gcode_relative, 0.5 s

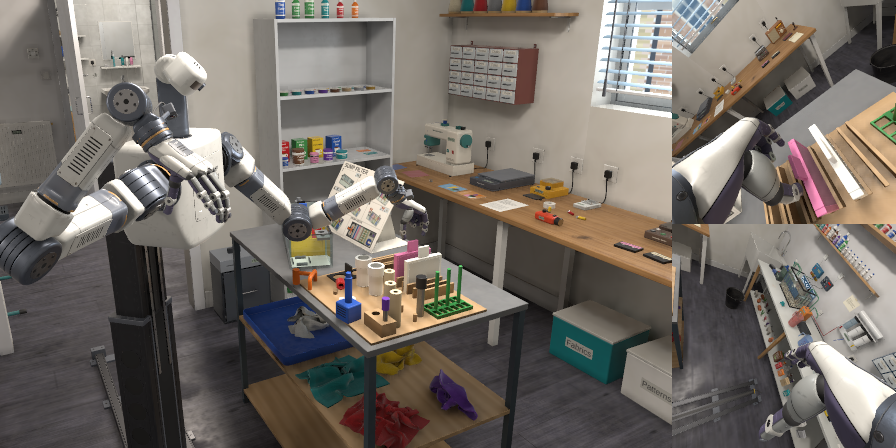R 320 -421 526, 0 0 -100, 100 0 0, 96, tips 15 -12 123, 21 106 124, 4 106 125, -13 107 122, -28 104 102. L 609 494 182, 0 0 -100, -73 -69 0, 41, tips 15 -8 124, 15 -85 126, 6 -43 74, -10 -40 66, -22 -39 60. Base. Camera 852 -1395 869, -25 91 -33, 97 26 -1

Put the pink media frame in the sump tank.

T2 G91 G1 X-0.6 Y1.3 Z-24.9 A0.5 B0.0 C0.0 S29.9
T2 M100 (thumb) 0.1 -4.5 0.0
T2 M100 (index) 0.1 7.5 0.0
